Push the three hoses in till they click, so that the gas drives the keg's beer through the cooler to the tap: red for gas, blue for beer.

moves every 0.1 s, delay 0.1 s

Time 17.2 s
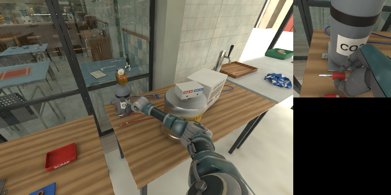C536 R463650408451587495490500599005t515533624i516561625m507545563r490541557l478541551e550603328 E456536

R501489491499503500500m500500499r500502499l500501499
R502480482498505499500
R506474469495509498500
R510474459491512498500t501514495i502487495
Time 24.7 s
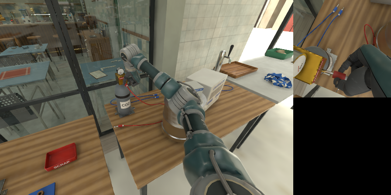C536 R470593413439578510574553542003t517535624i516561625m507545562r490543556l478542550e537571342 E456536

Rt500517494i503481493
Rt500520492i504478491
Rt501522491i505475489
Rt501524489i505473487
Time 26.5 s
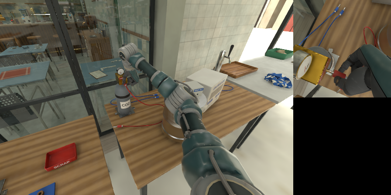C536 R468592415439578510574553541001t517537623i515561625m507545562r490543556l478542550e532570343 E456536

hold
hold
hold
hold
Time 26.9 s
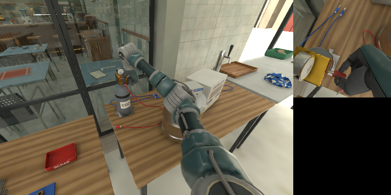C536 R468592416439578510574553541001t517537623i515561625m507545562r490543556l478542550e531569343 E456536

R499499498t501524489i506471486
R500499497t500508497i502489497
Rt500499500i500501500
R500499497i500501500
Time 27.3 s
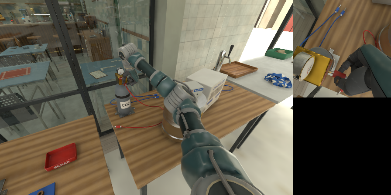C536 R468592416439578510574553541002t517537624i515562626m507545562r490543556l478542550e532570343 E456536

R502499493497498499500t500498500i500501500
R505500489495497497500t500497500i500500499
R506499488494496496500i500501499
R506499489495496497500
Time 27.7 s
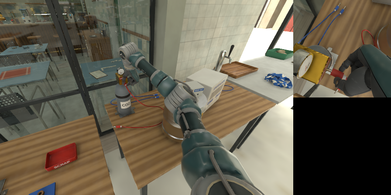C536 R469593414440580506574553541005t517535624i515565626m507545562r490543556l478542550e533569343 E456536

R504499493497498498500t500499500
Rt499497500i500499500m500499503r500498502l500499502
Ri500498500m500499506r500499504l500499503
Rt499497500m500500506r500497504l501498506
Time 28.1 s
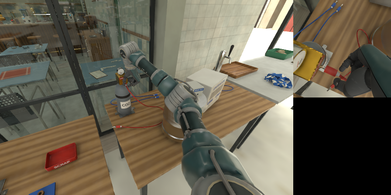C536 R471593411442582500574552541008t517533624i515566625m507544563r490543556l478542551e533568343 E456536

Rt499498501m500500505r500499505l501499503
Rm500500502r500500504
Rt499503500i500496500m500500506r500500505l500499504
R501501498t499505500
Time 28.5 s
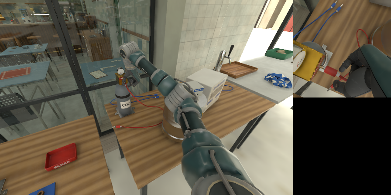C536 R471593411442582500575552541010t516529624i515564625m507544569r490541562l478540555e533568343 E456536

Ri501496500
Rt500504500i501496500r500500501
Rt500504500i500496500
Rt500504500i500496500
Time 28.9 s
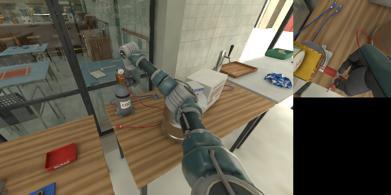C536 R471593411442582500574552541002t515535624i516559625m507544575r490540566l478539559e533569343 E456536

Rt500504500i500501500
Rt500504500
Rt500505500
Rt500505500
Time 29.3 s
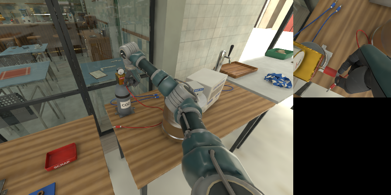C536 R471593411442582500575552541000t515538625i516560626m507544575r490540566l478539559e533569343 E456536

R499500501t500506500
R496500504t501508497i501492498m500500499
R494500507t503521491i503479492m500500497r500500497l501500498
R492500509t506533482i506468484
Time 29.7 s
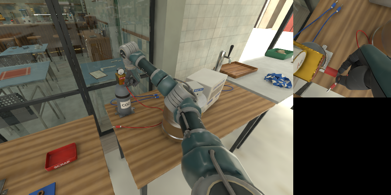C536 R470593413443582500575552541000t512541625i516560626m507544574r490540566l478539559e531568343 E456536

R490500510t508535481i507466482m500500497r500500497l501501497
R488500513t508532483i507468484m500500497r500500497
R489501513t507527487i505473487m500500497r500500497l501500498
R490501511t506522491i504478491m500500497r500500497l500500498
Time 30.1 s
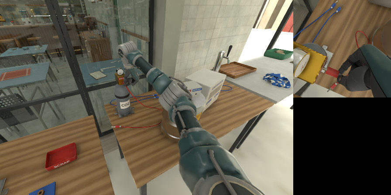C535 R468592416443582500575552540000t511542624i516559625m507544570r490540562l479540556e524566345 E456536

Rt506516494i503484494m500500497l500500498
Rt505515495i502485495r500501499l500501499
R493501504t505514495i502486495
hold
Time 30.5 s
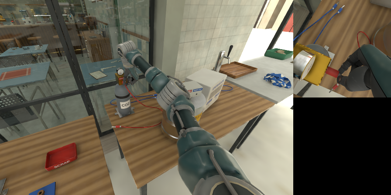C535 R468593417443582500575552540000t511542624i516559625m507544567r490540560l479540554e524565345 E456536

Rt506516494i503484494m500500501
Rt505517493i503483493
R493501505t505518493i503481493
R493501507t506519492
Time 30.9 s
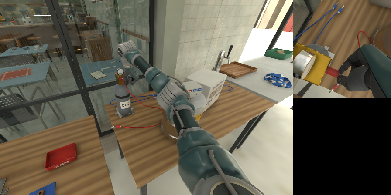C535 R467593417443582500575552540000t511542624i516560625m507544568r490541560l479541554e524565345 E456536

R492501508t506520492i504479492m500500499
Rt506521491i504478491
Rt506522491i504477491r499501499
Rt507523490i505476490m500500499l500500499
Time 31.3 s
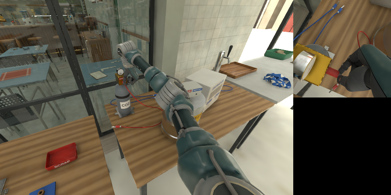C535 R467592418443582499575552540000t511542624i516560625m507544567r490541560l479541554e523565345 E456536

Rt507525489i505475489
R493501505t507524490i505476490
R496501502
R498500500t506522491i504478491m500500499r500500499
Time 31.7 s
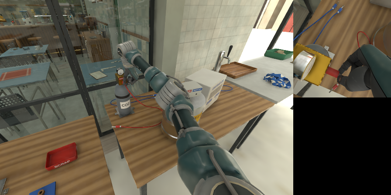C535 R467592417443582500575552540000t511542624i515559625m507544566r490542559l478541553e523565345 E456536

R500500497t505516494i503483494
R500499496t505511497i502489497m499500501r500500501l500500501
R499499496t504507498i501492498m499499502r500500502l500500502
Rm500499503r500499503l501499502
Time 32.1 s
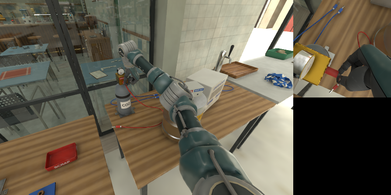C536 R469592415443582500575552541000t512541625i516559626m506544567r490542560l478541554e528566343 E456536

Rt503509497m500500503l501499502
Rm500500502
Rr500500501
Rt503506498i501493498m500500501r500500501l500500501
